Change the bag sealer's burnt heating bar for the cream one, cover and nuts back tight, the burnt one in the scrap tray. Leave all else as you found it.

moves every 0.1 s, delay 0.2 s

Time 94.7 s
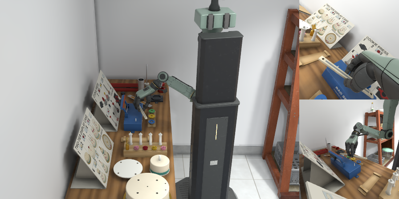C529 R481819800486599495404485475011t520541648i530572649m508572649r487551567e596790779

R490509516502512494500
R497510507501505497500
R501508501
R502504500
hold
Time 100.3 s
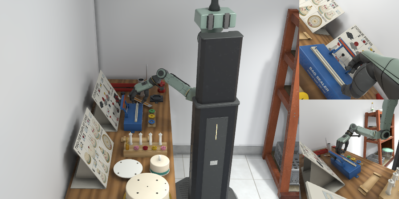C529 R477819828473596511406477476050t519522648i530591649m508591649r487548579e589790782

R505510540505487493500
R504509535502488489500
R503508530499489488500
R502508527497491488500
R502510525496492488500
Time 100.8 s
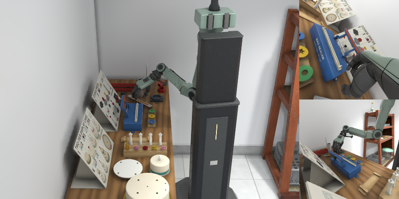C529 R479824851474595516416485448050t519522648i530591649m508591649r487548579e576788798

R502510524495492488500
R502511522495492490500
R502512519496493492500
R502514516496494493500
R503513511497496496500
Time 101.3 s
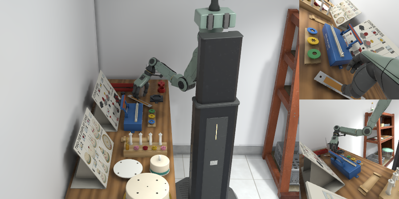C529 R481830865493600505424498435050t519522648i530591649m508591649r487548579e561779819

R502511506499498498500
R502507502
hold
hold
hold
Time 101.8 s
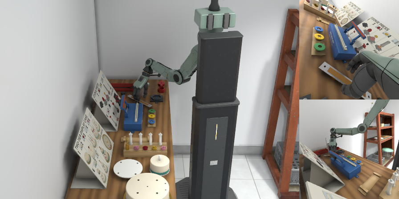C529 R481836870500600500429500430050t519522648i530591649m508591649r487548579e555772828

R497503503t500501500m500499500
R494506507m500500501
R493510507t501505500i500499500m500498500r500500499
R495514505t500500501m500499500r500500501
R498513503t500503501i500496501m500496500
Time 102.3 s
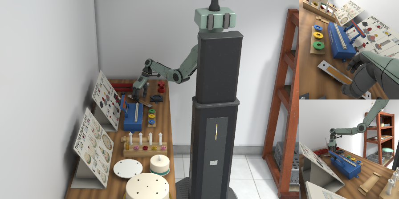C529 R480837872500600500429500430049t519523648i530591649m508591650r487548579e554770829

R501510500t500505500i500493500m500493500r500500501
R502505499t500505500i500491500m500490500
Rt500505500i500495500m500495500
Rt500504500i500496500m500495500
R501500500t500504500i500496500
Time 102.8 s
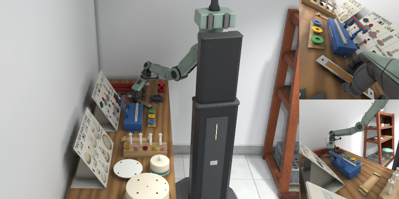C529 R478843873500600500429500430036t519528649i530584650m508583650r487548580e551768832

Rt500503499i500498499r500500499
Rt500507498i500497499m500497498r500500497
Rt501512497i500496499m500495498r500500496
Rt501512497r500500496
R502499498i499494499m500494498r500500496
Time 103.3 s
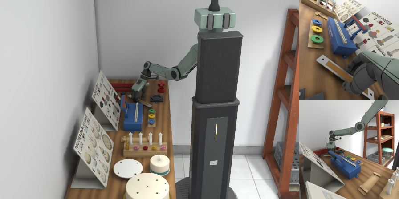C529 R478843873500600500429500430029t520532649i530580649m508579650r487548579e551767832

Rm500493498r500500497
Rr500500497
Rr500501497
hold
Rm499494498r500501497
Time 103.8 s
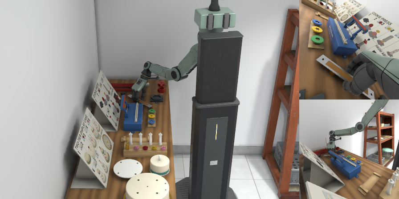C529 R478843873500600500429500430027t520533648i530579650m509579650r487548573e551768832

hold
Rr500501498
R501497499
R501494499r499502499
R501490499
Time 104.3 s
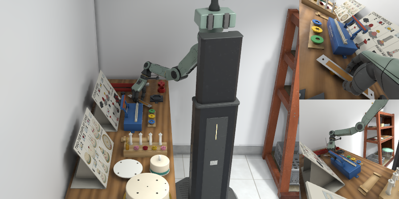C529 R478843873500600500429500430027t520533648i530579650m508579650r487550569e551768832

R502485498
R502482493499502501500
R501481486499505501500
R500481479498508502500
R500483473497509504500
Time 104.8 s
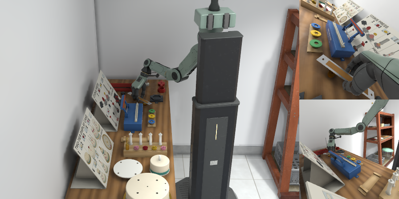C529 R478837872500600500428500431027t520533648i530579650m508579650r486552568e553770830

R501485470496510505500
R501486468494512507500
R501488467493513509500
R502489466494512510500
R501490465495512509500
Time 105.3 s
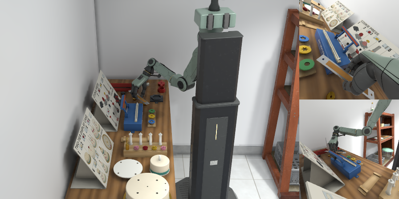C529 R477827857491599495417490446027t520533648i530579650m508579650r486552568e563780815

R500492464496513507500
R500493461498514504500
R500493458499514501500
R499494459501514497500
R498496462502513492500
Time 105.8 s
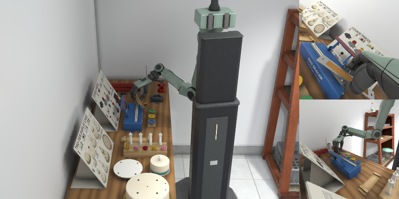C529 R476821837476597492408475469027t520533648i530579650m508579650r486552568e578789795

R497499466501512489500
R496502469501511488500
R497506473501509489500
R498510478500507492500
R500512486499505495500
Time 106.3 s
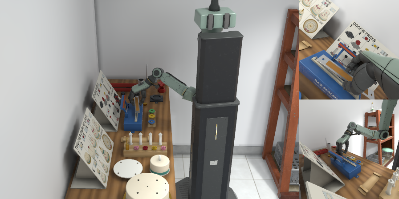C529 R474820817491600499401491492027t520533648i530579650m508579650r486552568e585790784

R501512494
R502508499
R502504500500500500500
hold
hold
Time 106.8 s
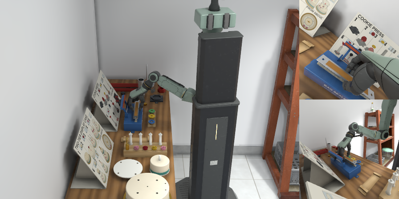C529 R474825810500600500400500500027t520533648i530579650m508579650r486552568e585790784

hold
Rt499511498r500500499
hold
R501501502
hold
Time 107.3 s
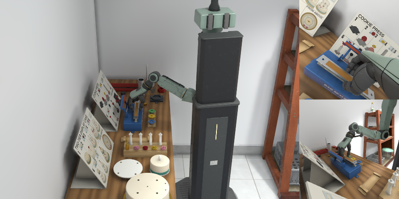C529 R474825810500600500400500500027t519532648i530579650m508579650r486552567e585790784

hold
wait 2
R502501500500501500500
R502501499t502511497
R502501499500501500500
R502502500
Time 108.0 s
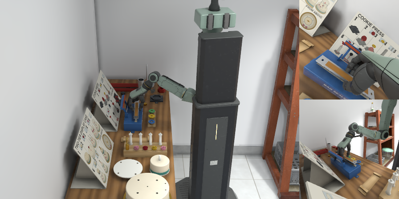C529 R474825810500600500400500501027t518532649i530579650m508579650r486552567e585790784

hold
R501504501500501500500
R500505501
R500506500
R501505500
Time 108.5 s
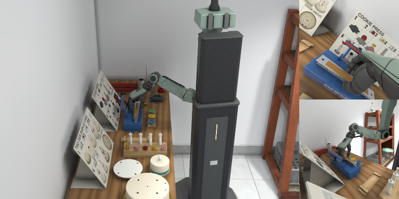C529 R474826810500600500400500502027t519532648i530579650m508579650r486552567e585790783

hold
hold
hold
R502503500
R502506500t501508498i500496499m500495498
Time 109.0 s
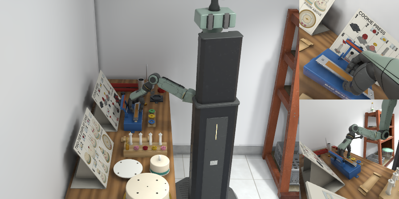C529 R474828810500600500400500503027t519532648i530579650m508579650r486552567e586790783

R501505500t500503500i500499500m500498500
Rt500499500i500501500m500501500
hold
Ri500501500m500501500
Rt500499500i500501500m500501500
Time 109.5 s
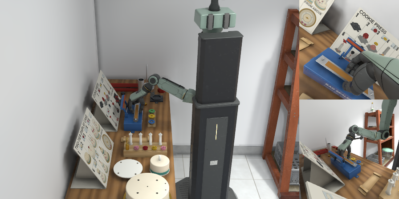C529 R474830810500600500400500503029t519531649i530580650m508579650r486552567e586790783

Rt500497500i500503500m500503500
Rt500493500i500507500m500507500r500499504
Ri500507500m500507500r501497507
Rr501497508
Rr500498507
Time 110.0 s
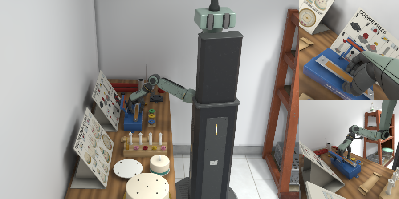C529 R474830810500600500400500503037t519527649i530584650m508584650r486551568e586790783

Rr500500505
Rr500500504
hold
hold
Rt500502500i500499500m500498500
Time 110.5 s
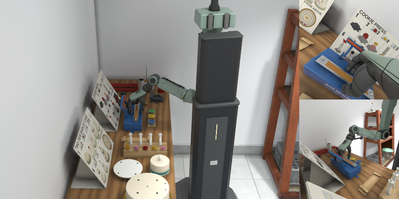C529 R474830810500600500400500503046t519523648i531588650m508588650r487548578e586790783

R502496500m500499500
R502490501t501506499i500497499m500497499r500500499
R502484504500500502500t500502500i500498500m500499500r500500501
R503481508501501503500t500503500m500498500r500500499
R506484519502502508500t500498501i500501501m500500501r500500501
